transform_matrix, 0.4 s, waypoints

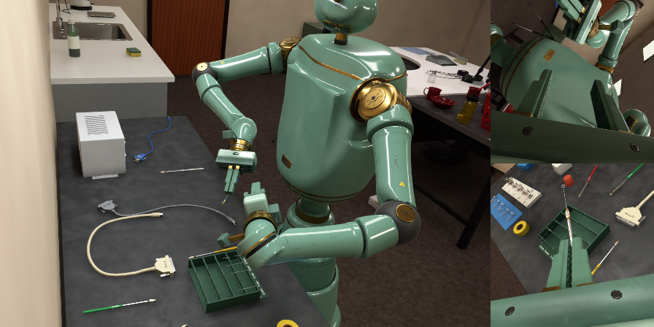R 376 94 197, 45 74 -50, 79 -59 -15, 2. L 371 263 283, -40 -91 -12, 27 -24 93, 48. Camera 760 968 816, -38 -79 -49, -92 37 11
right matrix: 0.406 0.793 0.454 0.376 0.330 -0.590 0.737 0.094 0.852 -0.149 -0.502 0.197; gripper: 0.002
left matrix: 0.878 0.270 -0.396 0.371 -0.337 -0.240 -0.910 0.263 -0.340 0.933 -0.120 0.283; gripper: 0.048

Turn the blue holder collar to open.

right matrix: 0.291 0.932 0.215 0.341 0.378 -0.319 0.869 0.101 0.879 -0.172 -0.445 0.236; gripper: 0.000
left matrix: 0.896 0.188 -0.402 0.368 -0.359 -0.224 -0.906 0.248 -0.260 0.956 -0.134 0.277; gripper: 0.034
